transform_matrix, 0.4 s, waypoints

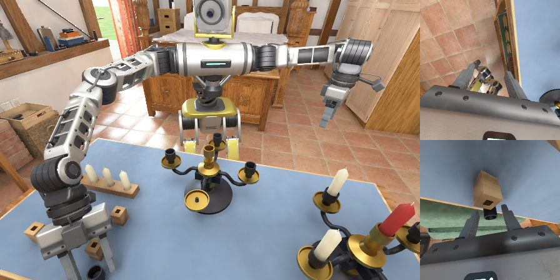R 702 -322 43, 52 23 -82, -41 91 0, 50. L 371 340 166, 0 0 -100, 66 -75 0, 67. Base. Camera 889 -120 488, -80 10 -59, 12 99 1
right matrix: -0.747 -0.413 0.520 0.702 -0.341 0.911 0.234 -0.322 -0.570 -0.003 -0.822 0.043; gripper: 0.050
left matrix: 0.755 0.656 -0.002 0.371 0.656 -0.755 0.001 0.340 -0.001 -0.002 -1.000 0.166; gripper: 0.067
base: 0.000 0.000 0.000

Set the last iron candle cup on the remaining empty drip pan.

right matrix: -0.747 -0.412 0.522 0.704 -0.340 0.911 0.233 -0.321 -0.571 -0.004 -0.821 0.040
left matrix: 0.758 0.652 -0.006 0.371 0.652 -0.758 0.000 0.340 -0.004 -0.004 -1.000 0.165
